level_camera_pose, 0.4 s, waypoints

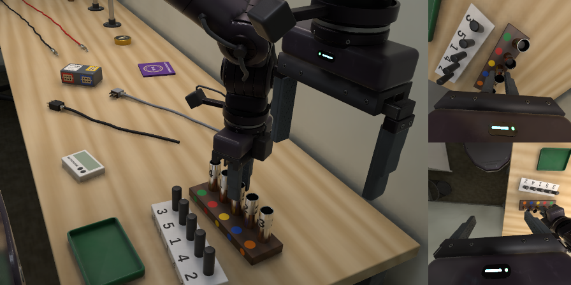R 118 226 359, 0 100 0, -60 0 80, 110. L 60 437 579, 0 100 0, 53 0 85, 22. Camera 510, 2 52 86, 100 -4 0
R530557340500600500440500580110 L515609395500600500553500585022

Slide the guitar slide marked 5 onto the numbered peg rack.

R529557340500600500440500580110 L515608395500600500553500585000
